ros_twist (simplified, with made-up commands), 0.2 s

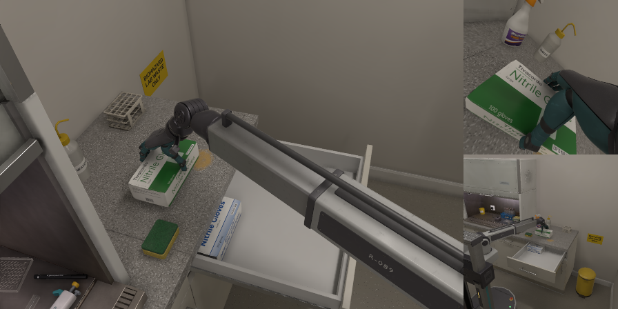R 840 -305 237, 2 -1 -100, 100 0 2, 93, tips 15 -20 118, 21 111 115, 4 111 119, -12 112 116, -29 103 97. Camera 347 339 1015, 28 -66 -70, -94 -34 -6

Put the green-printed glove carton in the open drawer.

twist: {linear: {x: -0.223, y: -0.084, z: -0.001}, angular: {x: 0.00, y: 0.00, z: 0.00}}
gripper: {position: 0.093}
thumb: {thumb_x: 0.000, thumb_y: 0.000, thumb_z: 0.000}
index: {index_x: 0.000, index_y: 0.000, index_z: 0.000}
middle: {middle_x: 0.000, middle_y: 0.000, middle_z: 0.000}
ring: {ring_x: 0.000, ring_y: 0.000, ring_z: 0.000}
little: {little_x: 0.000, little_y: 0.000, little_z: 0.000}
